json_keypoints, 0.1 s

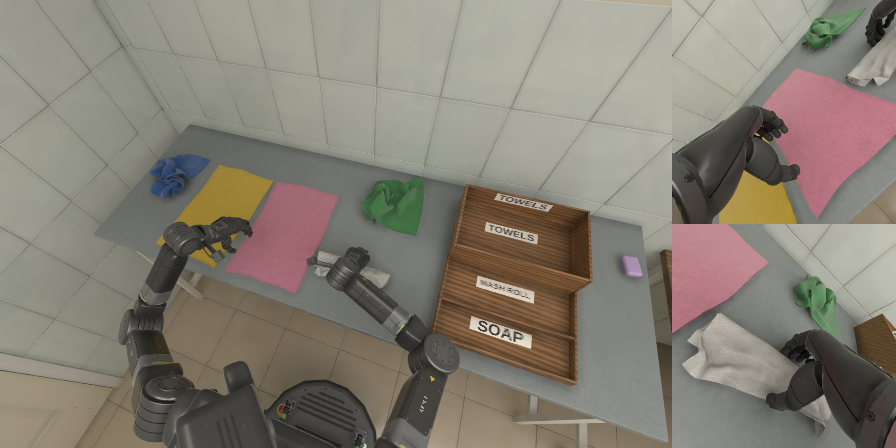R 558 6 16, 1 0 -100, 100 -1 1, 68, tips 15 5 124, 21 88 125, 4 88 125, -13 89 122, -27 87 110. L 485 356 131, 9 0 -100, -96 26 -9, 54, tips 15 -12 125, 21 -81 125, 4 -82 126, -13 -82 122, -28 -84 110. Base. Camera 140 -170 1010, 48 24 -84, 35 -94 -7
{"right": {"points": [557.1, 5.9, 136.1, 514.2, 6.4, 15.7, 602.1, 5.8, 16.5], "thumb": [14.8, 5.2, 124.3], "index": [21.0, 88.1, 125.4], "middle": [3.7, 88.3, 125.2], "ring": [-12.8, 88.6, 121.8], "little": [-26.8, 87.1, 109.7]}, "left": {"points": [474.3, 356.1, 250.5, 449.1, 365.6, 127.8, 520.5, 346.1, 134.1], "thumb": [14.7, -12.3, 124.6], "index": [21.2, -81.5, 125.4], "middle": [3.8, -81.7, 125.7], "ring": [-12.7, -82.4, 122.0], "little": [-28.0, -84.3, 109.6]}, "base": [0.0, 0.0, 0.000]}

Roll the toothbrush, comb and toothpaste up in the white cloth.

{"right": {"points": [558.5, 5.9, 134.9, 515.6, 6.2, 15.1, 600.2, 5.6, 14.7], "thumb": [14.8, 8.7, 124.3], "index": [21.0, 87.9, 125.4], "middle": [4.0, 88.0, 125.2], "ring": [-12.8, 83.1, 121.8], "little": [-27.8, 85.6, 108.7]}, "left": {"points": [474.2, 356.3, 250.6, 448.9, 365.8, 127.8, 520.6, 346.2, 134.2], "thumb": [14.8, -12.0, 124.6], "index": [21.2, -81.7, 125.4], "middle": [3.9, -81.7, 125.6], "ring": [-12.6, -82.6, 122.0], "little": [-27.9, -84.3, 109.7]}, "base": [0.0, -0.1, 0.000]}
